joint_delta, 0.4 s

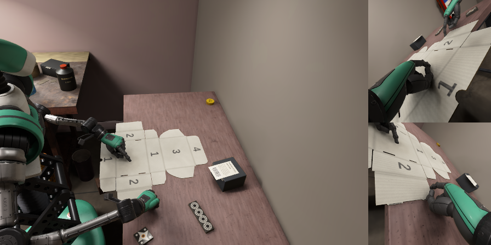R joints -25 55 21 106 88 -49 -44, 408 -394 856, 13 9 -99, 82 55 16, 0, tips 32 78 94, 28 113 120, 5 40 64, -10 38 58, -22 37 55. L joints 11 22 -45 115 19 -44 4, 399 -70 847, 23 -28 -93, -63 69 -36, 0, tips 33 -78 94, 30 -109 122, 5 -40 64, -10 -38 59, -22 -37 55. Torso joints 298. Base. Camera 202 -972 1805, 40 67 -63, 88 -48 6

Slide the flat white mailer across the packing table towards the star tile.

R485495510510496498501500t500500500i502495502m500500501r500500500l500500501 L504497496493499489499500t500501500i499508502m500500501r500500500l500500500 B500500500
